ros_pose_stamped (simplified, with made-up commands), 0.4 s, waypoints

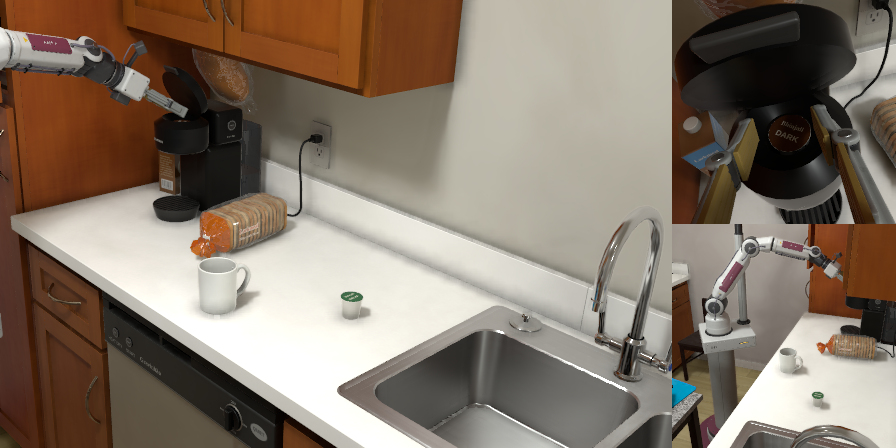R 370 698 290, 55 65 -53, 76 -65 -1, 53. Camera 993 -1252 819, -9 92 -38, 99 12 6
pose: {position: {x: 0.3702, y: 0.6978, z: 0.2899}, orientation: {x: -0.795, y: -0.364, z: -0.439, w: 0.208}}
gripper: {position: 0.0529}

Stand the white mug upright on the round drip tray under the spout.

pose: {position: {x: 0.3577, y: 0.6266, z: 0.3048}, orientation: {x: -0.800, y: -0.333, z: -0.458, w: 0.199}}
gripper: {position: 0.0612}
